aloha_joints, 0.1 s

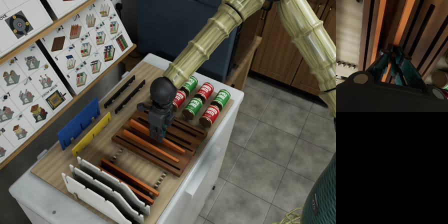R joints 136 37 31 112 -65 -53 71, 705 -245 917, 6 2 -100, -39 -92 -4, 9. Torso joints 576. Camera 600 485 1884, 6 -66 -75, -99 -14 4
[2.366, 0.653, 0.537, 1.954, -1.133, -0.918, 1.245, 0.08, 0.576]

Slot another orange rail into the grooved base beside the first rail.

[2.357, 0.657, 0.539, 1.951, -1.126, -0.915, 1.237, 0.00, 0.576]
